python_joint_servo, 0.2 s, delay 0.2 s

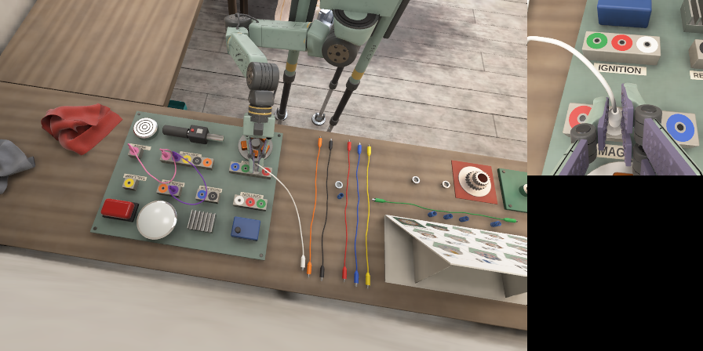R joints 108 77 -71 136 -104 71 23, 636 -223 64, 71 3 -70, 5 -100 1, 11. Torso joints 566. Base. Camera 932 -192 772, -35 -1 -94, -12 99 4
arm.servo_j([1.878, 1.335, -1.234, 2.365, -1.810, 1.239, 0.395])
arm.gripper.move(0.011)
torso.move(0.566)
base.move(0.000, 0.000, 0.000)

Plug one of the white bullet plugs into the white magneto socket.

arm.servo_j([1.841, 1.365, -1.265, 2.408, -1.937, 1.302, 0.630])
arm.gripper.move(0.005)
torso.move(0.565)
